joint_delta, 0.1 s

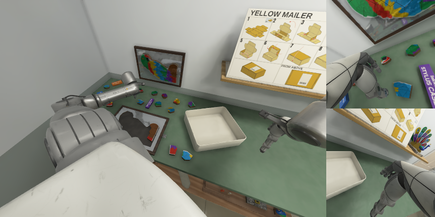R joints 79 41 -64 113 -127 93 -97, 561 -24 273, 0 0 -100, 100 0 0, 104, tips 9 -10 133, 25 112 135, 7 113 135, -11 113 131. L joints -17 63 6 96 28 -66 65, 405 764 75, -5 2 -100, -53 -85 1, 35, tips 13 -16 134, 16 -86 136, 7 -47 81, -11 -43 72. Torso joints 790. Base. Head 50 47. Camera 106 64 688, 44 52 -73, 77 -64 0

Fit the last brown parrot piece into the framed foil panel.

R500500500500500500500500 L476496532458485457567499t500500500i500500499m500501500r500500500 B500500500
